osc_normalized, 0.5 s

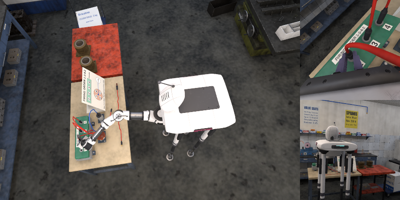R 1000 49 166, 53 -45 -72, -64 -77 1, 18. Base. Camera 352 579 2018, -2 -42 -91, -99 12 -3

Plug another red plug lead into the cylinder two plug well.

[-0.002, 0.000, -0.069, 0.000, 0.000, 0.000, 1.00, 0.000, 0.000, 0.000]
